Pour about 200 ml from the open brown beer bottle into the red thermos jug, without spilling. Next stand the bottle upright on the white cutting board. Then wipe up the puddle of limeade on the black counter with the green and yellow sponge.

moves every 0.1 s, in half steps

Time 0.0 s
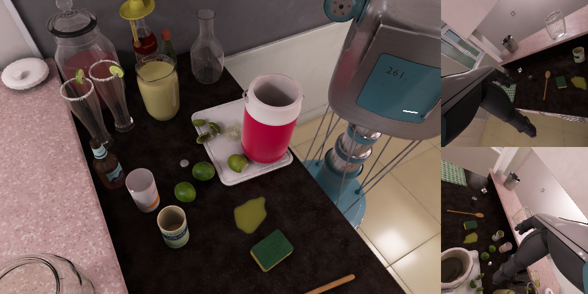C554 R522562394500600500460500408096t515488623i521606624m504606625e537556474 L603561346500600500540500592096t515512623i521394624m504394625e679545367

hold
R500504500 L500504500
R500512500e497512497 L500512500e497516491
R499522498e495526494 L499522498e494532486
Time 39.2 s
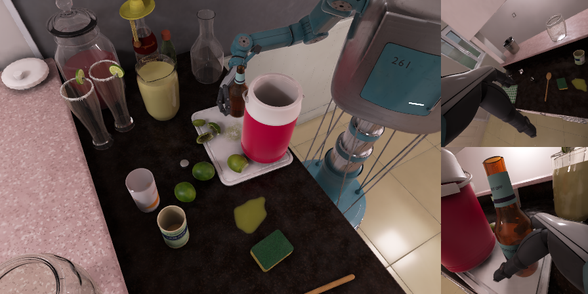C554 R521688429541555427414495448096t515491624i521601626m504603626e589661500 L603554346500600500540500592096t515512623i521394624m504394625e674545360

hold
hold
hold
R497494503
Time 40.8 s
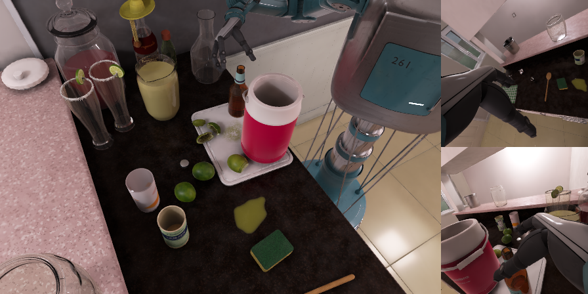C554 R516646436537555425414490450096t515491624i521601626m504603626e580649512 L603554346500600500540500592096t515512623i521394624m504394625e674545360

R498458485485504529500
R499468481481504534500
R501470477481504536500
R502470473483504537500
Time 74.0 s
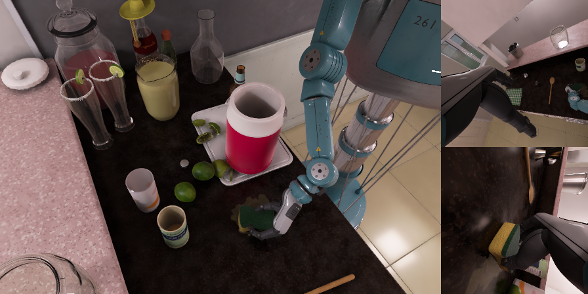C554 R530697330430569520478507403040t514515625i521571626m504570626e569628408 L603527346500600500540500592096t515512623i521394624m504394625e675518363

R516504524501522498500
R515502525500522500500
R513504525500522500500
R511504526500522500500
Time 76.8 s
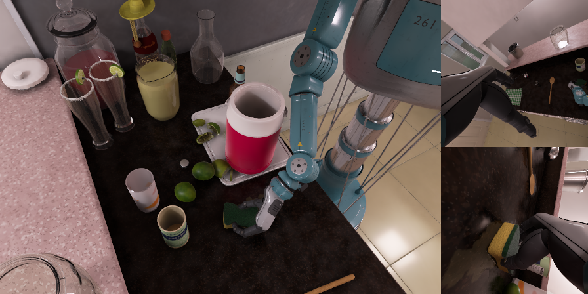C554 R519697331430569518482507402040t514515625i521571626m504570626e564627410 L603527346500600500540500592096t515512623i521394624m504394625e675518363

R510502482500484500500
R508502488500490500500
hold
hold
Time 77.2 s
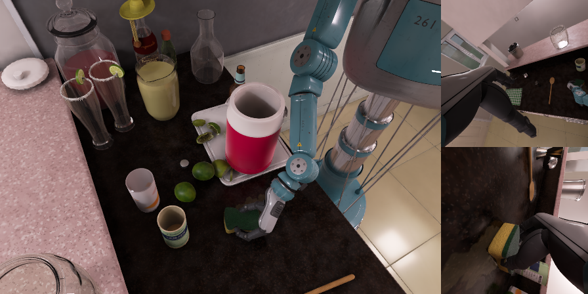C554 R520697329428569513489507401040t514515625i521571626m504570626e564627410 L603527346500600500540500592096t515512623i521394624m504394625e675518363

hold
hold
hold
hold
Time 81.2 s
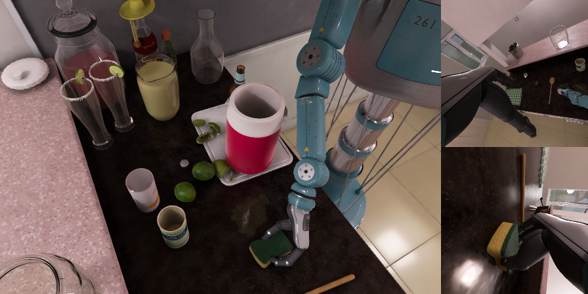C554 R538696310432569477538507408040t515515625i521571626m504569626e566624405 L603527346500600500540500592096t515512623i521394624m504394625e675518363

R497502503500504500500
R492502506500506500500
R488502511500510500500
R483502514500514500500
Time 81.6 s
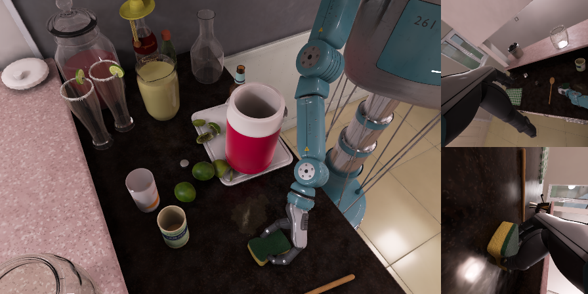C554 R537696312431569481533507406040t515516625i521571626m504569626e566624406 L603527346500600500540500592096t515512623i521394624m504394625e675518363

R480502517500516500500
R480502517500518500500
R480504519499518502500
R480504517499518502500
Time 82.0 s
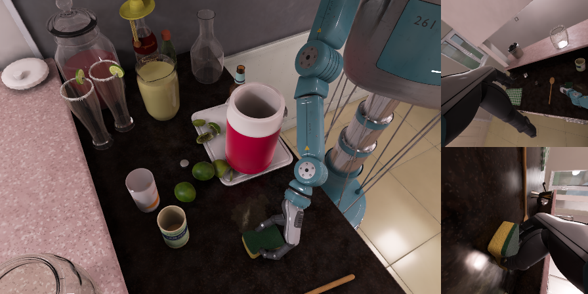C554 R532697316428569490521507402040t515516625i521571626m504569626e566625407 L603527346500600500540500592096t515512623i521394624m504394625e675518363

R478504516500518500500
R480504517500518500500
R483504516500514500500
R486504512502510501500
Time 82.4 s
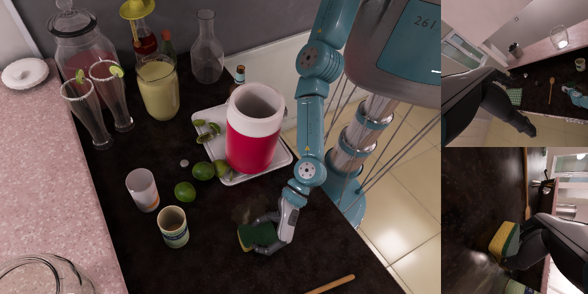C554 R529697319428569497510507401040t515516625i521571626m504569626e567626407 L603527346500600500540500592096t515512623i521394624m504394625e675518363

R494502505502502501500
R506502495500494500500
R514502489500488500500
R519500485500484500500
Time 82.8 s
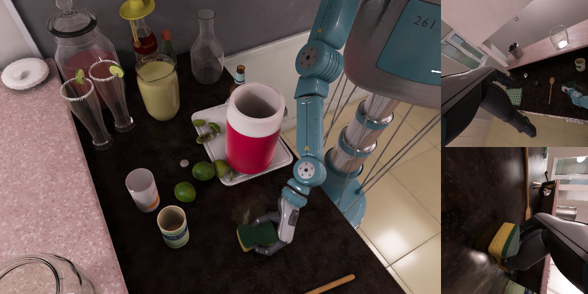C554 R529697319428569496512507401040t514515625i521571626m504569626e566626407 L603527346500600500540500592096t515512623i521394624m504394625e675518363

R522498482501482498500
R522498482500482500500
R521498479500480500500
R520498481500480500500
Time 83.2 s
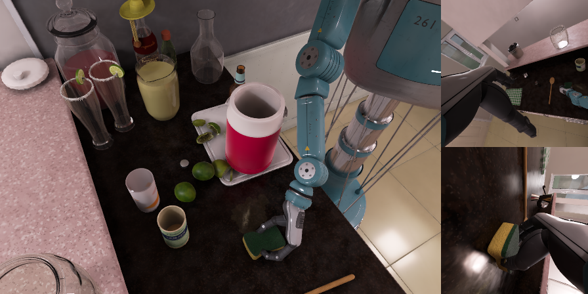C554 R534697315429569487525507404040t514515625i521571626m504569626e566625407 L603527346500600500540500592096t515512623i521394624m504394625e675518363

R520498483500482500500
R517498484498486499500
R514500488498488499500
R509500492500492500500
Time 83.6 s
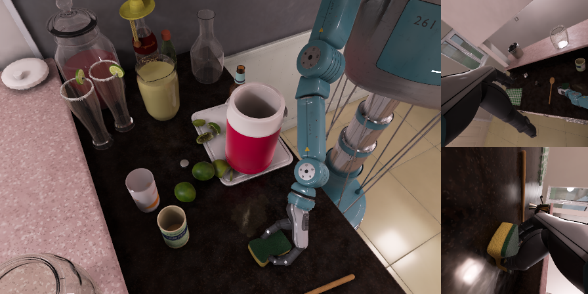C554 R538696311431569478536507407040t514515625i521571626m504569626e567624406 L603527346500600500540500592096t515512623i521394624m504394625e675518363

hold
hold
hold
hold
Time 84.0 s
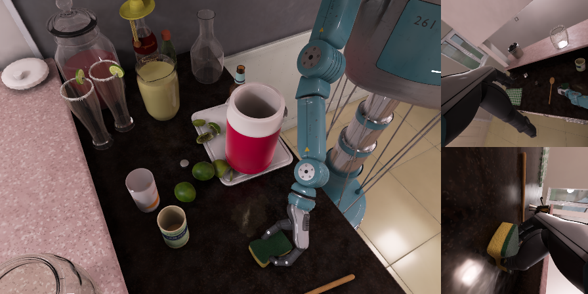C554 R538696311431569478537507407040t514515625i521571626m504569626e567624405 L603527346500600500540500592096t515512623i521394624m504394625e675518363

hold
hold
hold
hold
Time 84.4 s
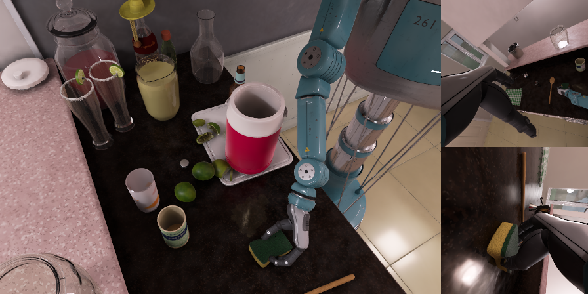C554 R538696311431569478537507407040t514515625i521571626m504569626e567624405 L603527346500600500540500592096t515512623i521394624m504394625e675518363

Rm500497499
Rt501501500i500504500m500504500
Rt501490501i500516501m500517501
Rt501483500i500524500m500520500
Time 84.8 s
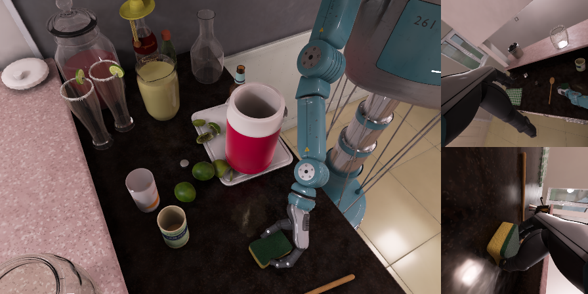C554 R538696311431569478537507407058t515508625i521582627m504581627e567624405 L603527346500600500540500592096t515512623i521394624m504394625e675518363

Rt500484499i500521498m500522498
Rt500489499i500511498
Rt500496499m500507498
Rm500501500
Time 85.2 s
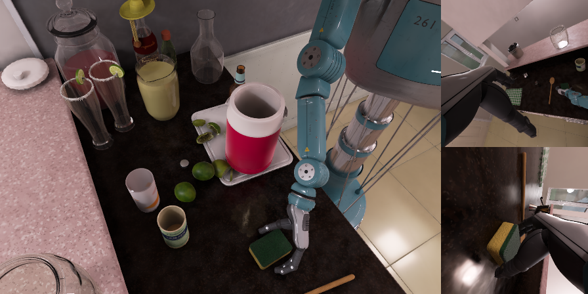C554 R538696311431569478537507407087t515496624i521598625m504598625e567624405 L603527346500600500540500592096t515512623i521394624m504394625e675518363

Rt500501500
R501492498
R501482498
R500470500
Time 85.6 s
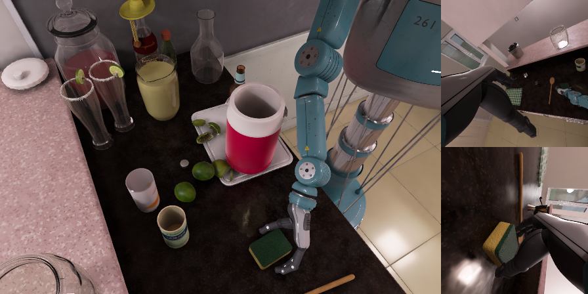C554 R538694310431569478537507407086t515496624i521598625m504597626e565624406 L603527346500600500540500592096t515512623i521394624m504394625e675518363

R499462502
R499456502
R500456500
R502464501
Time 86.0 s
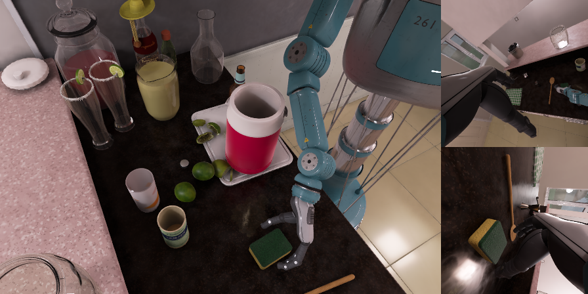C554 R538685311431569478537507407086t515496624i521598625m504597626e559625411 L603527346500600500540500592096t515512623i521394624m504394625e675518363

R500476500
R500488500
hold
hold
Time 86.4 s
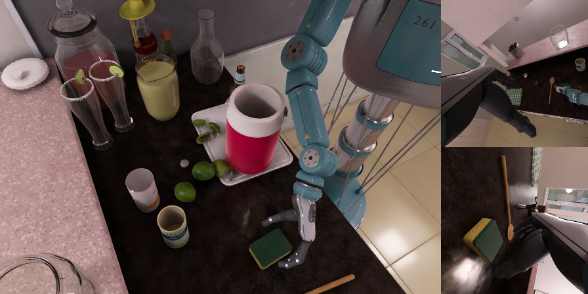C554 R538683311431569478537507407086t515496624i521598625m504597626e557625412 L603527346500600500540500592096t515512623i521394624m504394625e675518363

hold
hold
R501498490501498498500t500503500i500496500m500498500
R501494477501500496500t500505500i500494500m500496500
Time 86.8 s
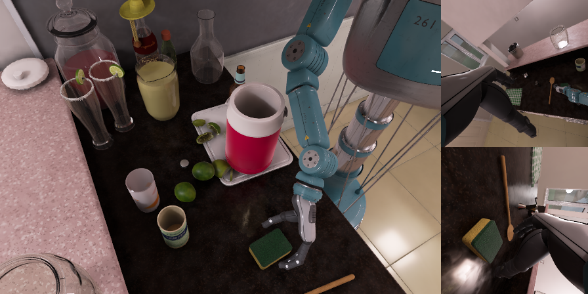C554 R538682309432570477538507408083t515498624i521595625m504596626e558625411 L603527346500600500540500592096t515512623i521394624m504394625e675518363

R500482465502502492500m500496500
R499474462506504487500m500500499
R493462475508504479500t500508501i500495501m500498500
R485454495512506472500t500501500i500500501m500498500
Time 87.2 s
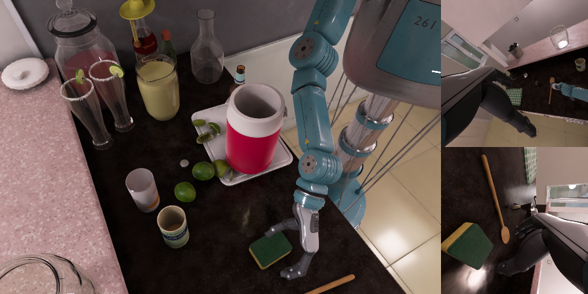C554 R538677304439578483536507407072t515504625i521590626m504594625e560618403 L603527346500600500540500592096t515512623i521394624m504394625e675518363

R471448519514506467500t500499500i500501500
R466446531515506465500
R458448544515506465500
R451448552515506465500
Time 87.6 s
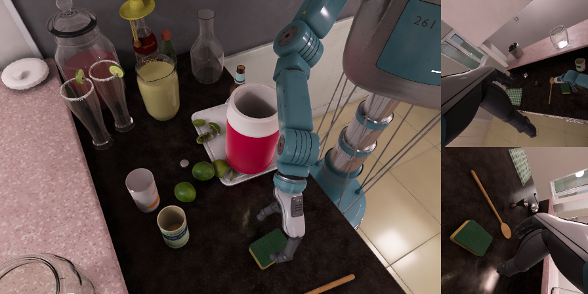C554 R531666311460591494534508406075t515502625i521592625m504592625e550613406 L603527346500600500540500592096t515512623i521394624m504394625e675518363

R440448559515506465500
R431450563513506464500
R424456567511506462500
R420464572511504462500
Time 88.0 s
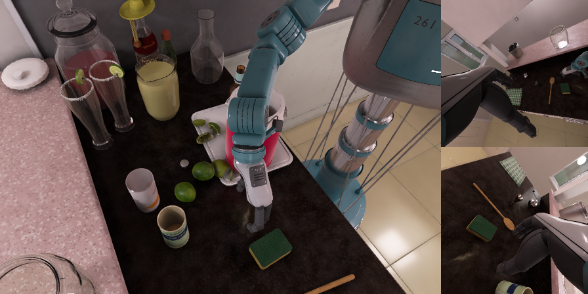C554 R517657325485599503532508406075t515502625i521592625m504592625e539607411 L603527346500600500540500592096t515512623i521394624m504394625e675518363

R425476578509502463500
R433490584507502462500
R448500591507504462500
R461508597507504462500
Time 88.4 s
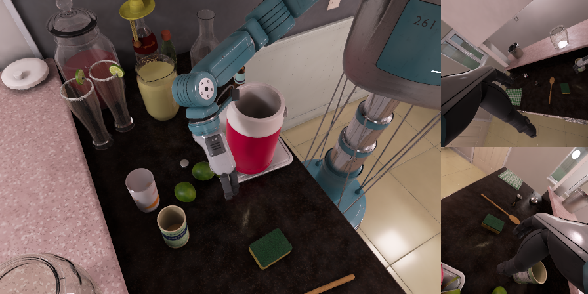C554 R507654340509599507533504406075t515502625i521592625m504592625e532602416 L603527346500600500540500592096t515512623i521394624m504394625e675518363

R472514600507504462500
R482516603509504463500
R489516599508504465500
R495516594510504467500
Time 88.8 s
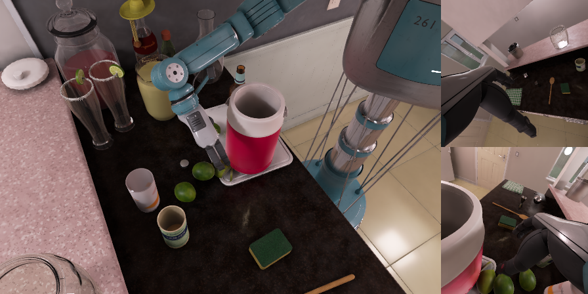C554 R503658364537592512530500405075t515502625i521592625m504592625e527603425 L603527346500600500540500592096t515512623i521394624m504394625e675518363

R497512580508504473500
R499510565507502477500
R501508546505502483500
R501504532503502489500
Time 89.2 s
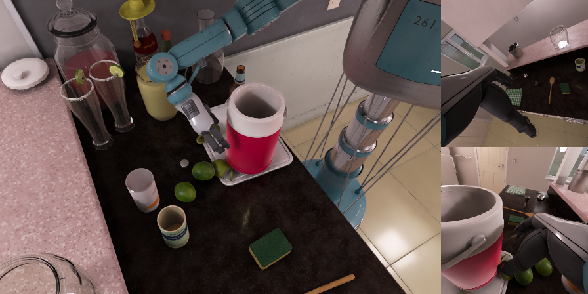C554 R503659376551585515528500404075t515502625i521592625m504592625e525604430 L603527346500600500540500592096t515512623i521394624m504394625e675518363

R501502517
hold
hold
hold
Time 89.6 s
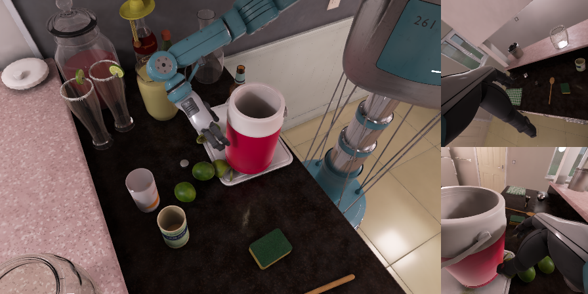C554 R504659378552584515528499404075t515502625i521592625m504592625e525605432 L603527346500600500540500592096t515512623i521394624m504394625e675518363

hold
hold
hold
hold
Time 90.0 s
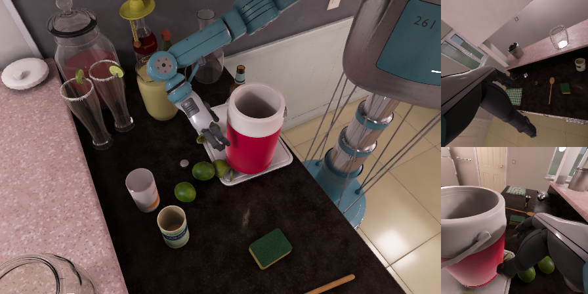C554 R504659378552584515528500404075t515502625i521592625m504592625e525605432 L603527346500600500540500592096t515512623i521394624m504394625e675518363

hold
hold
hold
hold
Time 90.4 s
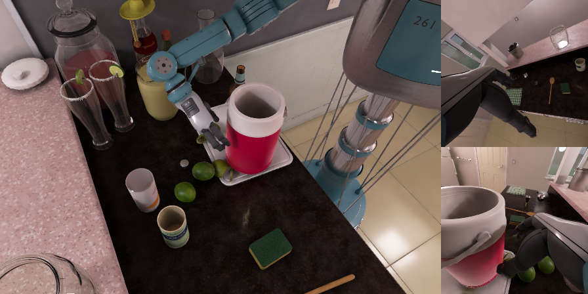C554 R504659378552584515528500404075t515502625i521592625m504592625e525605432 L603527346500600500540500592096t515512623i521394624m504394625e675518363

hold
hold
hold
hold
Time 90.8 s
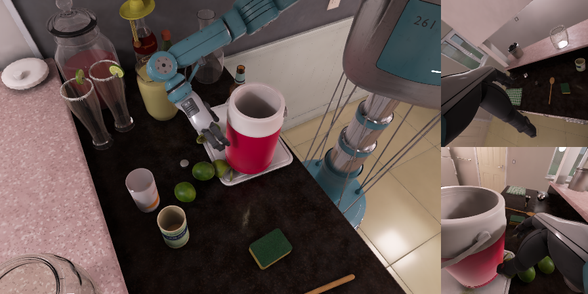C554 R504659378552584515528500404075t515502625i521592625m504592625e525605432 L603527346500600500540500592096t515512623i521394624m504394625e675518363

hold
hold
hold
hold
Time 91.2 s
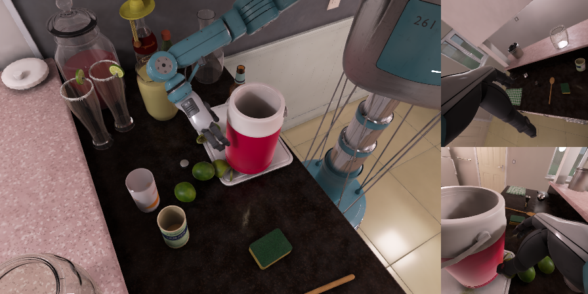C554 R504659378552584515528500404075t515502625i521592625m504592625e525605432 L603527346500600500540500592096t515512623i521394624m504394625e675518363

hold
hold
hold
hold
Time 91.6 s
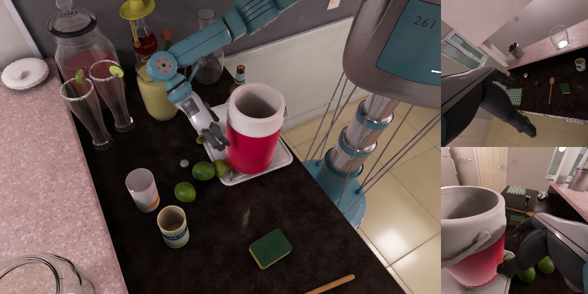C554 R504659378552584515528500404075t515502625i521592625m504592625e525605432 L603527346500600500540500592096t515512623i521394624m504394625e675518363

hold
hold
hold
hold
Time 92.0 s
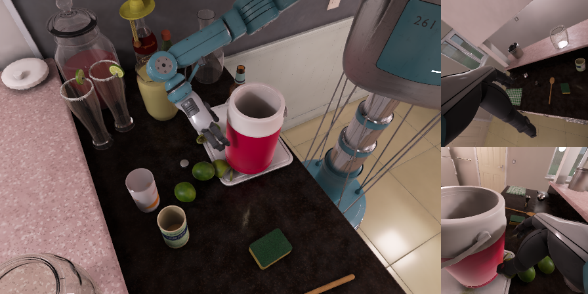C554 R504659378552584515528500404075t515502625i521592625m504592625e525605432 L603527346500600500540500592096t515512623i521394624m504394625e675518363

hold
hold
hold
hold
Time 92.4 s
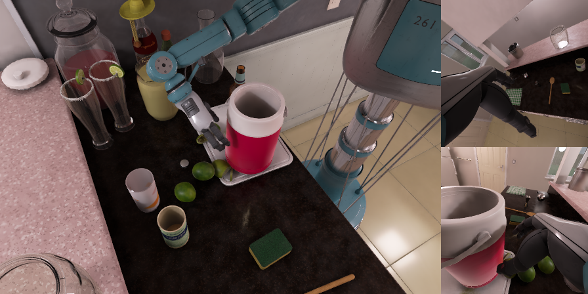C554 R504659378552584515528500404075t515502625i521592625m504592625e525605432 L603527346500600500540500592096t515512623i521394624m504394625e675518363

hold
hold
hold
hold
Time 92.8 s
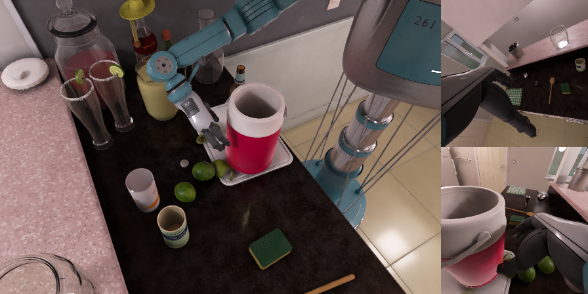C554 R504659378552584515528500404075t515502625i521592625m504592625e525605432 L603527346500600500540500592096t515512623i521394624m504394625e675518363

hold
hold
hold
hold
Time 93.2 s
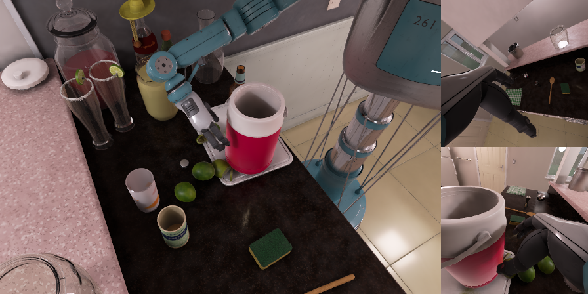C554 R504659378552584515528500404075t515502625i521592625m504592625e525605432 L603527346500600500540500592096t515512623i521394624m504394625e675518363

hold
hold
hold
hold
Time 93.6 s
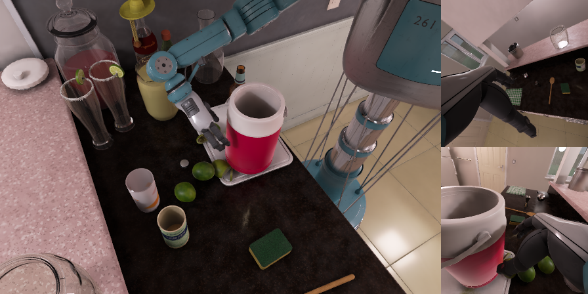C554 R504659378552584515528500404075t515502625i521592625m504592625e525605432 L603527346500600500540500592096t515512623i521394624m504394625e675518363

hold
hold
hold
hold
